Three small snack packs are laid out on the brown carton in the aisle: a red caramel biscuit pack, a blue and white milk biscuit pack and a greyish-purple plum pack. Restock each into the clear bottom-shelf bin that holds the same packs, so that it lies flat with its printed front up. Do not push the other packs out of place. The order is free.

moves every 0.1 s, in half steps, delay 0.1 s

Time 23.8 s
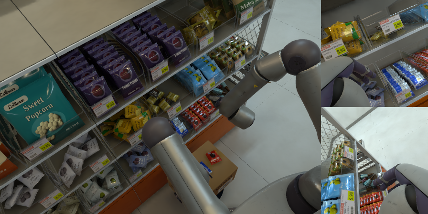C552 R548715423442542570579549536106t516488636i528615637m505616638r482616634 L492755362507594534558524422105t517512636i528385637m505384638r482384634

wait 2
Rr501490502
Rr504459498
Rr506432479
Rr505434459
Rr503462465
Rr501485476
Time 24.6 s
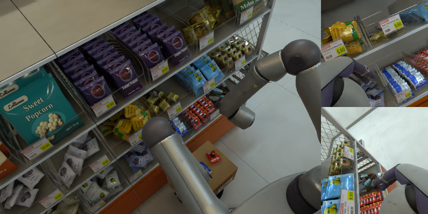C552 R548715423442542570579549536106t516488636i528615637m505616638r489540606 L492755362507594534558524422105t517512636i528385637m505384638r482384634

Rr500495488
Rr500497493
hold
Lr501510502
Lr504541499
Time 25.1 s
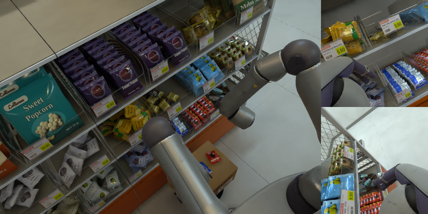C552 R548715423442542570579549536106t516488636i528615637m506616638r489531589 L492755362507594534558524422105t517512636i528385637m505384638r482384634

Lr506569479
Lr505566459
Lr503538464
Lr501513481
Lr500505490
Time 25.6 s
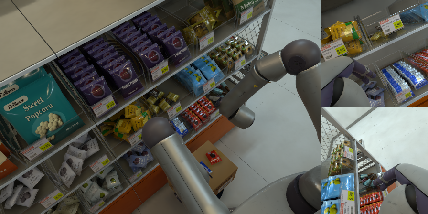C552 R548715423442542570579549536106t516488636i528615637m505616638r489531589 L492755362507594534558524422105t517512636i528385637m506384638r489464601

Lr500503492
R504514500502494498500t500506501i499494501m500494500 L498508502500502498500t500494501i499506501m500506500
R510534498506486496500t500511501i499489501m500488500 L496518504500506496500t500489501i499511501m500511500r500501497
R516554496508478496500t500512501i499488500m500488500 L492530506500512492500t500493502i500504501m500505500r500501498
R520570496510472494500t500512500i499490499m500488500 L488538508500516490500t500483502i499508501m500509500r500502495
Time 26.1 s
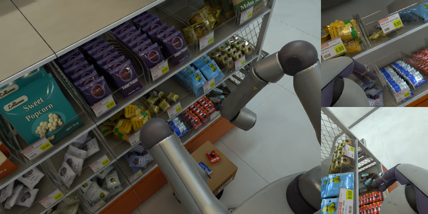C552 R549718423439542568578547541098t517494637i528608639m506610638r489531589 L492757362509594534557523421098t517506637i528392638m505390638r489469589

R522580496512468492500t500511500i499490500m500488500 L486544510500516488500t500498499i500502499m500503500r500501500
R524584494512468492500t500504500i500499500m500497500r500500499 L486548512500518486500t500494500i500502500m500505500r500500499
R522584494512468494500t500516500i499492500m500492499r500499496 L486550512500520486500t501483499i499509500m500512499r500500496
R522582494514466494500t499500500i500501500m500499500r500500499 L486550510500520486500t500501500i500500499m500501500r500499501
R522584494514466492500t500511499i500493500m500492499r500500498 L486550510498518486500t500510499m500495500r500499503
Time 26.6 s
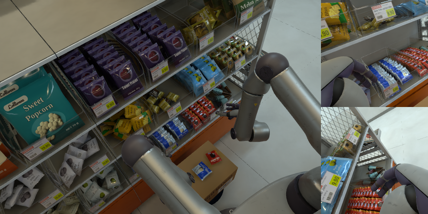C552 R553739421424540552565537567069t517510637i527596638m506595638r489530587 L490769365525592531545517413076t517492638i527399639m505401638r489470585

R522584494512466492500t500496500i500499500m500500501r500501502 L486550512498518486500
R522582496512468494500m500501500r500500502 L486550512500518486500t500506499i500498500
R524582496514468494500r500500502 L486552512500520486500
R522580498514466494500 L486550512500520486500
R522584498512466492500 L486552512500518486500
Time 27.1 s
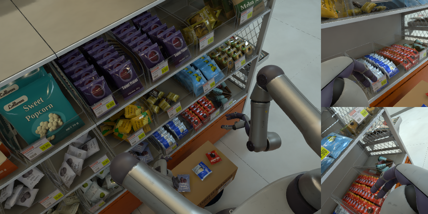C552 R559764419413541529540522589066t516510637i526593638m505593638r489531588 L487784368543587523529511405089t517501637i527396638m506396638r489469588

R522582498514466492500 L486552512500518486500
R522580498514466492500 L488550512500518486500
R522580498514466492500 L490550512500518486500
R522582498514466492500 L492552512500518486500
R520580498514466490500 L496554510500518486500
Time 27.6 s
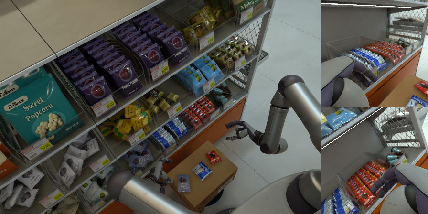C552 R564784418411544508514510599066t516510637i526593638m505593638r489531588 L484796371556581514514508401089t517501637i527396638m505396638r489469588

R518578498514466490500 L504554508500516486500
R510574498514466490500 L510550504500514486500
R500566496512466490500 L514544502502514488500
R490560496512466490500 L516540502502512490500
R482556496514468492500 L518536502500510492500
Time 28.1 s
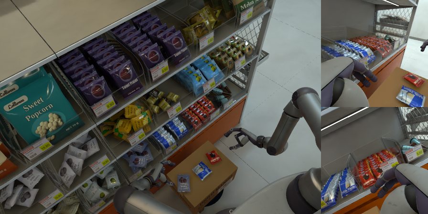C552 R566806415416552483479497598066t516510637i526593638m505593638r489531588 L486811373568573503497507400089t517501637i527396638m505396638r489469588

R480548496514470492500 L516530502500510492500
R480540496512474492500 L512524500500508494500
R486528498508482494500 L508516498500504496500
L502508500
hold
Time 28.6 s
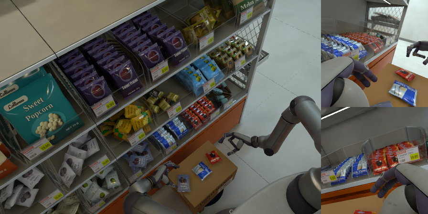C552 R562817413424559470457490590066t516510637i526593638m506593638r489531588 L490817372572570498491506401089t517501637i527396638m506396638r489469588

L500500500
hold
R490506498 L506506498
R478514492 L514518496
R464524486 L522530492
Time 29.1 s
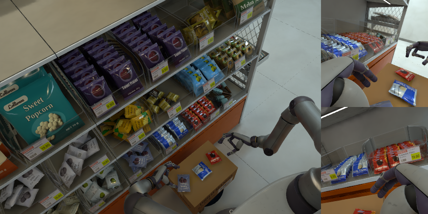C552 R561818413425559470457490590066t516510637i526593638m506593638r489531588 L490818372572569498491507401089t517501637i527396638m506396638r489469588

R454530483 L528538490
R452534481 L528542492
R458536483500500500500 L526542494
R468538486 L520538496
R480536492 L512532498
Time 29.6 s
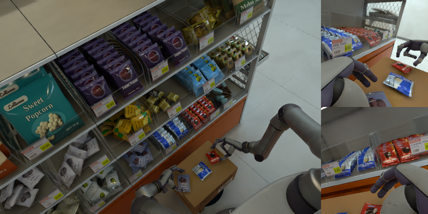C552 R550826409425559470457490590066t516510637i526593638m506593638r489531588 L497828370572569498491507401089t517501637i527396638m505396638r489469588

R488530496 L506526498
R494522498 L504520500
R498514498 L504512500
L502506500
Lt499500500
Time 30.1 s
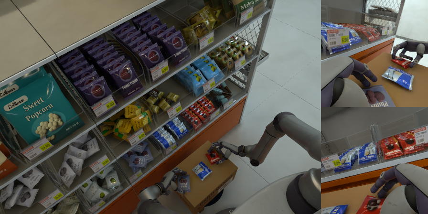C552 R546833408425558470457490589066t517510637i526593638m506593637r489531588 L499834370572569498491507401089t518501637i527396638m506396638r489469588

hold
Lt498500500i500501500m500501500
L502502500t499499500
R500500500500498500500t499504500i500498500m500498500r500500498 L502500500500500500500t499494500i500503500m500503500r500501498
R500498500t500509499i500496500m500496500r500498495 L502498500t499490501i500505501m500506500r500502495
R500498500502498500500t500511499i500495500m500494500 L500498500502502500500t499489501i500506501m500507500
Rt500510499i500494499m500493499r500499495 L500500500t499490500i500506500m500506500r500501495
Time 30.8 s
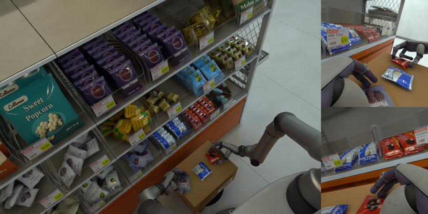C552 R546833408425559470456489589058t517516637i526590638m506591638r489529585 L499833370572569498491507401079t517495638i527400638m505400638r489471585

R500500500502498500500t500508499i499493499m500493499r500499495 Lm500504500r500501495
R500500500504498502500t500507499i499493499m500493499r500499495 Lt499494500i500504500m500505500r500501495
Rt500506499i500494500m500494500r500499495 L500500500502502500500t499493500i500505500m500507500r500501495
R500500500502498502500t500506500i500495500m500494500r500499495 Lt500493499i500505499m500507499r500501495
R500500500504496502500t500505500i500496500m500495500r500499495 L500500500502502500500t500493499i500505500m500506500r500501495
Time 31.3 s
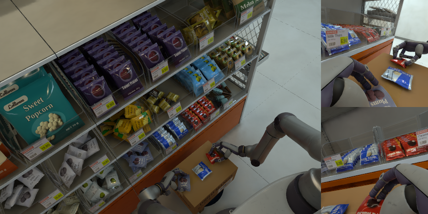C552 R546833408425559470454486588038t517526636i525580637m505582637r489528577 L499833370572569498489509401061t518486638i526408638m506407638r489472577

Rt500505500i500496500m500495500r500500495 L500500500502502500500t500492499i500506500m500508500r500500495
R500500500504498500500t500506499i500496500m500495499 L500500498502502500500t500493499i499507500m500508500
R500500500504498502500t499503500m500496500r500501497 L500500498502502500500t500492499i499507499m500508499r500499497
R500500500504498502500t499500500i500499500m500498500r500501500 L500502500502502500500t500493499i500506499m500508499
Ri500499500m500498500r500501502 L500502500502502500500t500493499i500505499m500507499
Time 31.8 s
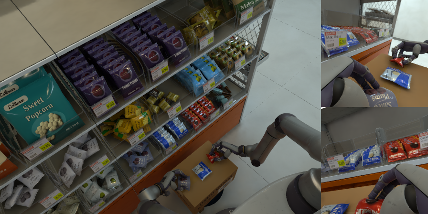C552 R546833408425559470452482586028t517531636i525575637m505576637r489528571 L499833370572570498487511401042t518476636i525418638m506416637r489472570

Rr500500504 L500500500502504500500t500494499i500505500m500507499
Rt500501500 L500500500502504500500t500495499i500504500m500506499
Ri500499500m500498500r500500503 L502500500504502500500t500495499i500504500m500505499
L502500498504504500500t500495500i500504500m500505500
Rt500502500i500499500 L500500500504504500500t499499500i500502500m500503500
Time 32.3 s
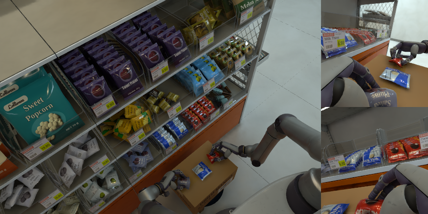C552 R546833408425559470452482586028t517530636i525574637m505575637r489528575 L499833370572570498485513402031t518470635i525423637m505423637r489472570

Ri500499500 Lt499501500r500500501
Rm500498500 L500502500t499500500i500501500r500499503
Rt500502500i500498500 Lr500499504
Lr500500504
Rt500502500i500498500m500498500 Lt500497500i500502500m500502500r500500502
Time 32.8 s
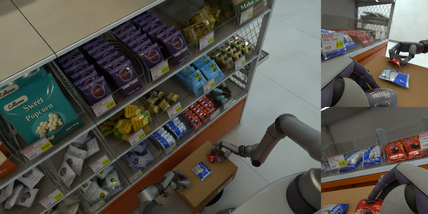C552 R546833408425559470452482586025t517531636i524573637m506574638r489528576 L499833370572570499483515403029t517470636i525425637m506425637r489471574

R500496500t500503500 L500496500t500496500m500503500r500500499
R498484500i500498500m500497499 L500484502500496500500t500495499i500503499m500504499r500500497
R498470502498504500500 L498470504500492498500t499498500i500502500m500502500r500500497
R498458504496506498500i500498500r500500501 L496456504498490500500t499500500m500501500r500501500
R496450504496506498500m500498500r500500502 L496450504498488500500r500500503
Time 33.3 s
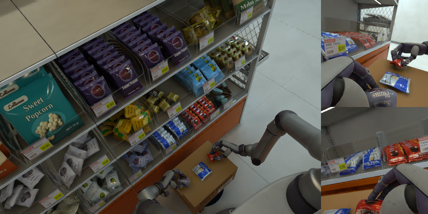C552 R546828408424559471454483587022t517533637i524571638m506572637r489528576 L499829370572569501487515402025t517468636i524427637m506427637r489471572

R496454504498504500500t499502499 L496452502498488500500t500499500m500502500r500500504
R498464504498504500500 L498462502498492500500r500499504
R498480502r500500502 L500480500498496500500
Rt500501500r500501503 L500494500t500499500r500500502
Rt500500501r500501504 L500500500r500500503
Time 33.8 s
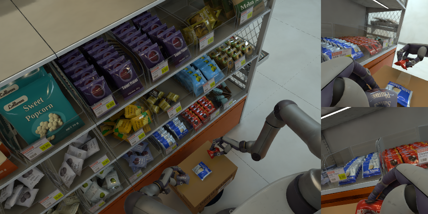C552 R545819409424559473457485589021t517533636i524570638m505571637r489529579 L498820371572570506495513401025t517469636i524427638m505428637r489471577

Rr500501504 Lt500500501r500500503
Lr500499504
Rm500499500r500500502 Lt500499500
Ri500499500r500500502 Li500502500m500501500r500499503
R500500502 L498498500500498500500r500500503
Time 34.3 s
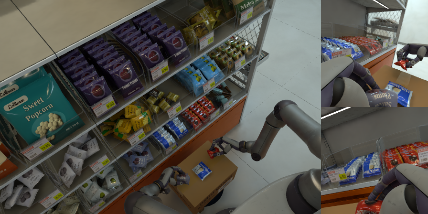C552 R545819409424559473457485589022t516532637i524570638m505570638r489529584 L498820371572570506495513401026t516470637i524427638m506428637r489470582

R502494510500502500500r500501502 L482490500500486498500i500501500
R502488520498506500500 L464482500500474498500r500500502
R502482530498510500500 L454476497500468498500
R503478538498512500500 L454474497500466498500
R505472546498514500500 L450472499498464498500
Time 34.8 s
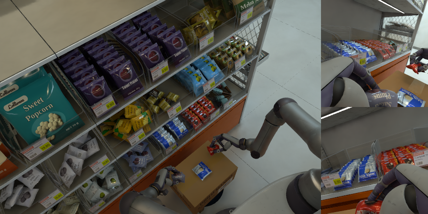C552 R546816414422558477462486591021t516532637i524570638m506570638r489530586 L491815371570568520515513402025t516470637i524428638m506428638r489470585

R505470552498516500500 L450474499498464496500r500500501
R505466556498518500500 L450472499500464496500
R505466558496520500500 L452472499500464498500
R505466558496520500500r500500501 L452472499498464498500
R503464558498518500500 L452474499498464498500
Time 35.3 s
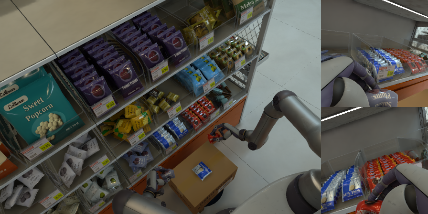C552 R547806431419557489479489597021t516532637i524570638m505570638r489530586 L475807372560567544550511414025t516470637i524428638m506428638r489470586

R503466558498518500500 L454474499500464498500
R501468558498520500500 L454474501500464496500
R493472558498520498500 L454474503498464496500
R483478560498518498500 L454476507498464498500
R471488560498516498500 L456480513498464498500
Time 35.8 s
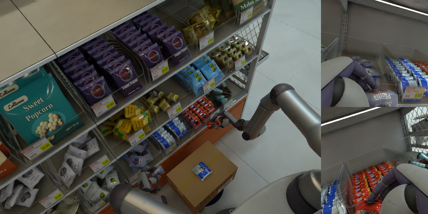C552 R547798446418558501495491599021t516532637i524570638m506570638r489530587 L463801373545566560575509434025t516470637i524428638m506428638r489470586

R461498553498516496500 L460486521500464498500
R457502551500516496500 L464492534500464500500
R455502551500516496500 L465498542498464500500
R455502551500516496500 L467500548498464500500
R455504549500516496500 L467504550498462500500
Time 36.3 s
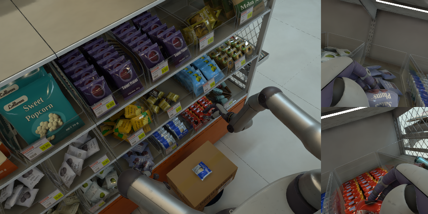C552 R535798463421559513510492599021t516532637i524570638m506570638r489530587 L450798382521566572594507466025t516470637i524428638m505428638r489470586

R459504547500514496500 L467504550498462500500
R461506541500512496500 L467502550498462500500
R467514538502510494500 L465502552496462502500
R474524530 L465508552496464502500
R480530520504502494500 L465524548494472502500
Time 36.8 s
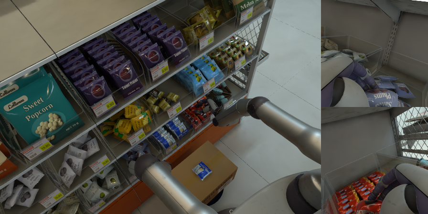C552 R526801474424562520519492598021t516532637i524570638m506570638r489530587 L439800396495568573600507500025t516470637i524428638m505428638r489470586

R488532512504500494500 L469540540490482502500
R492530508504498496500 L476546528488492504500
R496526506504498496500 L486544516490500506500
R498520504504498496500 L490538508492502504500
R498514504 L492526504494504502500
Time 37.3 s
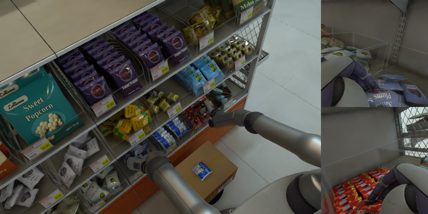C552 R524808476426564521517488598021t516532637i524570638m506570638r489530587 L434810402488573567599510506025t516470637i524428638m506428638r489470586

L494514502
R500502500
hold
hold
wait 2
Rt500498500i500502501m500502501 L502498500500498500500t500503501i500497501m500497501
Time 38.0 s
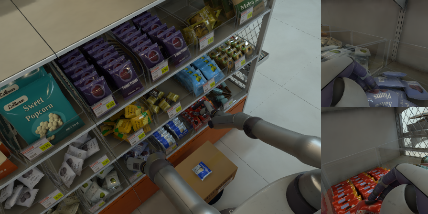C552 R523809477426564521517487598021t516532637i524570638m505570638r489530587 L433813402489574566599511504025t516470637i524428638m506428638r489470586

R500498500498502500500t500485501i501515502m500515502r500500501 Lt500517503i502482503m500482503r500499501
Rt500471500i503528501m500527501 L500498502500498498500t500531501i503471502m500466501r500499502
R500496500498502502500t500470499i503530499m500529499r500500501 L500498500t500532498i503470499m500473500
Rm500520498 L502498500500498498500t500522497i502478497m500479497
R500496500498502500500 L502500500500498498500
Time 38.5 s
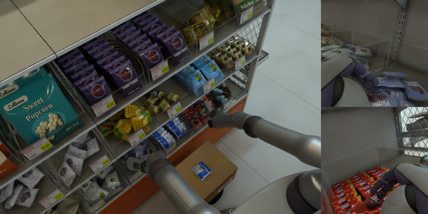C552 R524809477426564521519489598081t516503637i527600639m505600639r489530588 L433812402488574566599510506090t516503638i527395640m505396639r489469588

R500498500 L502498502500498498500m500494499
R500498502498500500500
R500500500 L502498500500498498500
R500498500498502500500
L502498500
